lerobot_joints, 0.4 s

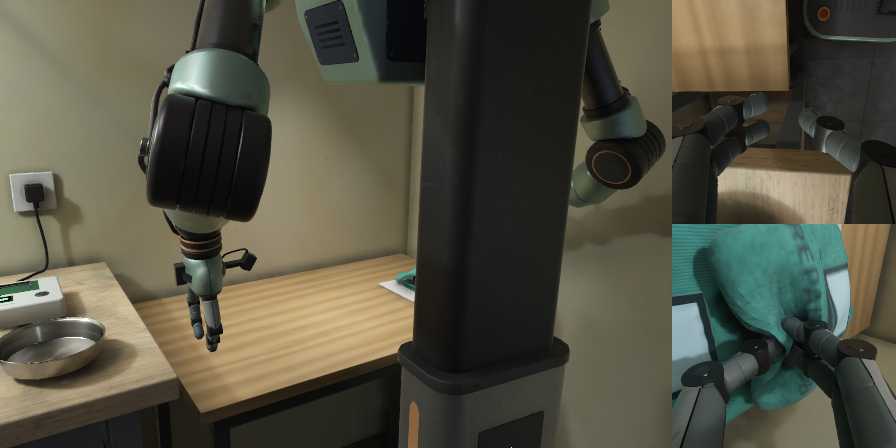R joints -18 29 81 50 -25 -25, 434 -415 86, 65 8 -75, 75 8 66, 0, tips 0 -8 145, 12 5 148, -12 4 147. L joints -45 18 125 15 -71 10, 209 276 142, 14 -5 -99, -99 1 -14, 22, tips 0 20 145, 12 -19 147, -12 -19 146. Torso joints 909. Base. Camera -580 445 520, 87 -43 -24, -44 -90 1
{"right_j1.pos": -18.3, "right_j2.pos": 29.3, "right_j3.pos": 81.1, "right_j4.pos": 49.6, "right_j5.pos": -24.5, "right_j6.pos": -25.3, "right_grip.pos": 0, "right_thumb_x.pos": 0.0, "right_thumb_y.pos": -8.3, "right_thumb_z.pos": 144.7, "right_index_x.pos": 11.5, "right_index_y.pos": 5.4, "right_index_z.pos": 147.6, "right_middle_x.pos": -11.5, "right_middle_y.pos": 4.3, "right_middle_z.pos": 146.5, "left_j1.pos": -45.1, "left_j2.pos": 18.4, "left_j3.pos": 125.3, "left_j4.pos": 14.8, "left_j5.pos": -70.6, "left_j6.pos": 9.8, "left_grip.pos": 18, "left_thumb_x.pos": 0.0, "left_thumb_y.pos": 20.5, "left_thumb_z.pos": 145.3, "left_index_x.pos": 11.5, "left_index_y.pos": -19.3, "left_index_z.pos": 146.5, "left_middle_x.pos": -11.5, "left_middle_y.pos": -18.8, "left_middle_z.pos": 146.4, "t1.pos": 909.4, "forward.pos": 0.0, "left.pos": 0.0, "turn_left.pos": 0.0}

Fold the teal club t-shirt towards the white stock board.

{"right_j1.pos": -16.6, "right_j2.pos": 31.7, "right_j3.pos": 87.6, "right_j4.pos": 40.7, "right_j5.pos": -34.9, "right_j6.pos": -13.3, "right_grip.pos": 0, "right_thumb_x.pos": 0.0, "right_thumb_y.pos": 19.1, "right_thumb_z.pos": 127.3, "right_index_x.pos": 11.5, "right_index_y.pos": -19.7, "right_index_z.pos": 133.7, "right_middle_x.pos": -11.5, "right_middle_y.pos": -17.1, "right_middle_z.pos": 134.2, "left_j1.pos": -45.1, "left_j2.pos": 18.4, "left_j3.pos": 125.3, "left_j4.pos": 14.8, "left_j5.pos": -70.6, "left_j6.pos": 9.8, "left_grip.pos": 18, "left_thumb_x.pos": 0.0, "left_thumb_y.pos": 20.8, "left_thumb_z.pos": 145.5, "left_index_x.pos": 11.5, "left_index_y.pos": -19.9, "left_index_z.pos": 146.7, "left_middle_x.pos": -11.5, "left_middle_y.pos": -18.9, "left_middle_z.pos": 146.4, "t1.pos": 909.4, "forward.pos": 0.0, "left.pos": 0.3, "turn_left.pos": 0.0}
